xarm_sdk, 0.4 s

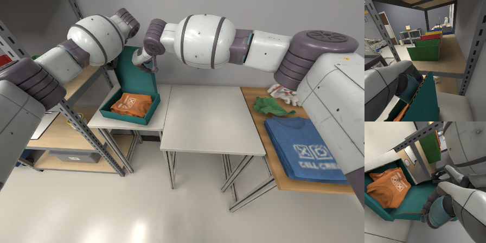R 889 169 239, 57 -15 -80, 26 97 0, 0, tips 21 47 153, 28 64 154, 6 66 153. L 956 393 235, 30 19 -93, 47 -88 -3, 0, tips 21 -48 153, 29 -64 154, 6 -67 155. Base. Head 0 48. Camera 217 0 584, 67 0 -74, 0 -100 0
right.set_servo_cartesian([888.5, 168.6, 238.9, 179.7, 36.4, 164.8])
right.set_gripper_position(0)
right.move_thumb(20.9, 46.8, 152.9)
right.move_index(28.4, 63.5, 154.0)
right.move_middle(5.9, 65.6, 153.4)
left.set_servo_cartesian([955.9, 393.1, 235.0, -178.4, -20.8, 27.3])
left.set_gripper_position(0)
left.move_thumb(20.7, -48.1, 152.6)
left.move_index(28.8, -64.4, 154.0)
left.move_middle(6.2, -67.3, 154.6)
base.move(0.0, 0.0, 0.0)
head.move(0.0, 48.1)

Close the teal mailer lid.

right.set_servo_cartesian([894.0, 171.4, 238.8, 179.7, 36.3, 167.0])
right.move_thumb(27.4, 74.9, 141.6)
right.move_index(28.4, 47.5, 146.0)
right.move_middle(6.9, 59.5, 150.3)
left.set_servo_cartesian([949.9, 402.8, 235.4, -178.9, -20.6, 22.2])
left.set_gripper_position(4)
left.move_thumb(24.8, -74.0, 141.7)
left.move_index(28.5, -47.7, 146.4)
left.move_middle(6.9, -56.9, 150.3)
